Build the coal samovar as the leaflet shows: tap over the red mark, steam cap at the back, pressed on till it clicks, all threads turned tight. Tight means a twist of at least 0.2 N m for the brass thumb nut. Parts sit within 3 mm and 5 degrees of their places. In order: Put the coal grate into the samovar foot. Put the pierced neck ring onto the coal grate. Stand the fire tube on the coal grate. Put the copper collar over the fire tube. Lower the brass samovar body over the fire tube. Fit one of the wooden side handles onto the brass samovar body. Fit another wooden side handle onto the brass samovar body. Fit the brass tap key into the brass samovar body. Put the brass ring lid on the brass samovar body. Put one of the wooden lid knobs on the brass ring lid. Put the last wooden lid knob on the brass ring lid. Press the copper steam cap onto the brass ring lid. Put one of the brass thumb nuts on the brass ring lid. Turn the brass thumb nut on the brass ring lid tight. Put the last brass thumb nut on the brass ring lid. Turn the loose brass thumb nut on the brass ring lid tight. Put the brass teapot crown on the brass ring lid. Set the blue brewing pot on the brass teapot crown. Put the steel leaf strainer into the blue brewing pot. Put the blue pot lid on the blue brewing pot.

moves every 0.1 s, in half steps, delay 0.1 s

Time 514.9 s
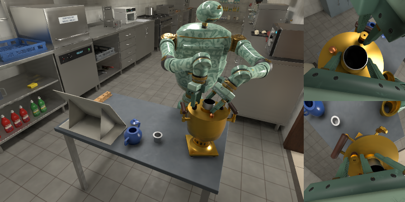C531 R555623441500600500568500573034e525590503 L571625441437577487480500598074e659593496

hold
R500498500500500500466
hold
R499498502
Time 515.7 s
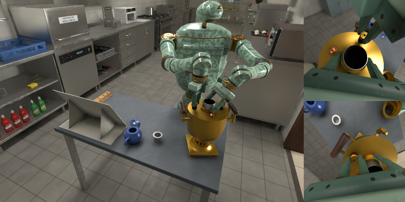C531 R555623441500600500567500574023e525590503 L571625441437577487480500598074e659593496

R499500502498548501500
R499500502498590501500
R500498500500608500500
R500498500500612500500
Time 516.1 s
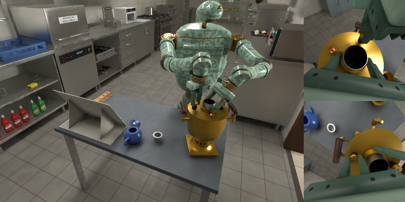C531 R555623441500600500596500528023e523588502 L571625441437577487480500598074e659593496

R499498502500612500500
R499498502500612500500
R499498502499612502500
R500498500499612502500
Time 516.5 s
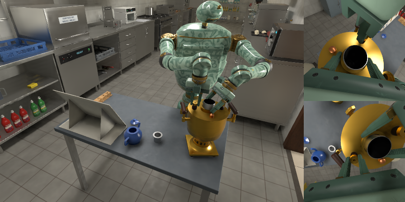C531 R555623441500600500585500447023e521585502 L571625441437577487480500598074e659593496

R502498501500612500500
R502498501498612499500
R502498501498612499500
R502498501500612500500
